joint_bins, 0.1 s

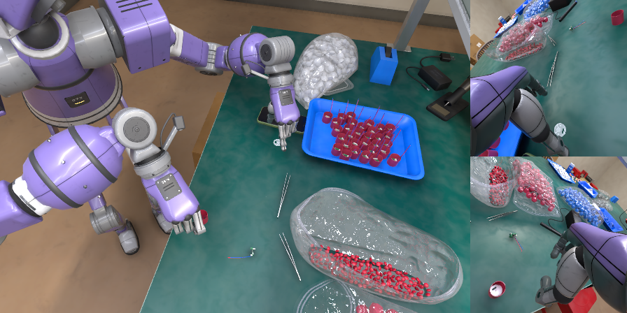R joints 115 9 -81 108 46 -99 86, 489 100 873, 0 0 -100, 100 9 0, 21, tips 17 22 107, 16 72 108, 6 44 74, -10 40 66. L joints 11 40 51 123 70 -89 -20, 352 438 807, 0 -1 -100, -97 25 0, 66, tips 15 10 124, 15 -98 126, 6 -43 74, -10 -40 66. Torso joints 304. Camera 777 36 1453, -51 32 -80, 52 85 1

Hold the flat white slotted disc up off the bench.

128 128 128 128 128 128 128 58 128 128 128 128 128 128 128 128 128 128 128 128 127 127 128 129 126 128 130 133 128 125 128 128 129 128 128 128 128 128 128 128 128
